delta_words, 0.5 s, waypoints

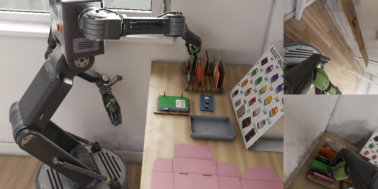R 290 729 1680, 2 98 18, 99 1 -15, 0, tips 15 37 124, 16 57 126, 6 44 74, -10 40 66, -21 39 59. L -112 1008 1491, 2 8 -100, -54 -84 -7, 96, tips 15 12 123, 21 -106 124, 4 -106 125, -13 -107 122, -28 -104 102. Base. Camera 1616, 2 51 86, 100 -3 0

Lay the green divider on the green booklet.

R left 3 down 2t500504500i501494499m500500500r500500500l500500500 L right 0 tipaway 0 B500500500
